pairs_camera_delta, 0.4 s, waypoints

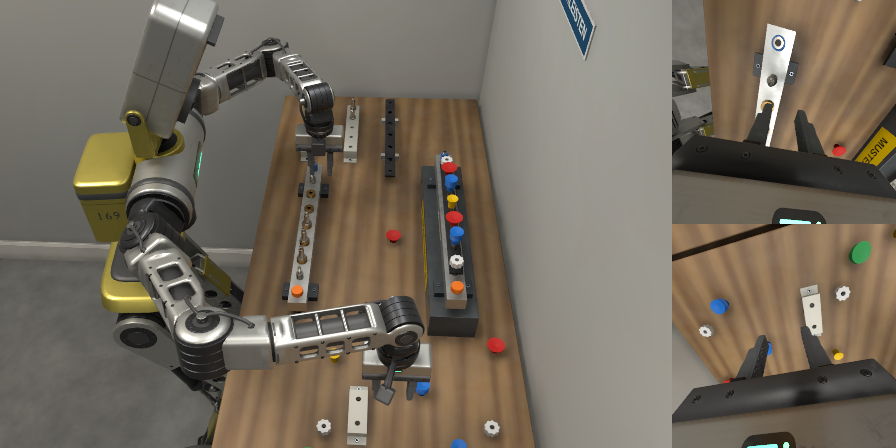R 100 292 1090, 1 70 71, -100 -3 5, 46. L -37 -134 1544, 1 71 71, 100 3 -5, 32. Base. Camera 1113, -2 -70 -71

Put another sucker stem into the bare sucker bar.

R: position x=+0 y=+0 z=+0 | L: position x=+37 y=-98 z=+108 rotation rx=+0.2 ry=-0.1 rz=+0.0 | base forward=+0 left=+0 turn_left=+0.0
